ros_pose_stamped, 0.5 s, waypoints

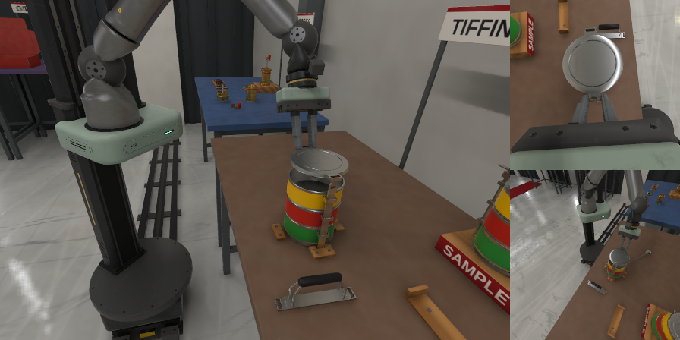R 626 74 190, 29 -28 -92, -71 -71 -1, 23. Base. Camera 804 -472 428, -43 76 -48, 86 51 4
pose: {position: {x: 0.6260, y: 0.0739, z: 0.1901}, orientation: {x: 0.904, y: -0.376, z: 0.192, w: 0.076}}
gripper: {position: 0.0227}
base: {forward: 0.0000, left: 0.0000, turn_left: 0.000}

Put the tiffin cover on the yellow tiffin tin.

pose: {position: {x: 0.6262, y: 0.0743, z: 0.1614}, orientation: {x: 0.903, y: -0.376, z: 0.193, w: 0.076}}
gripper: {position: 0.0000}
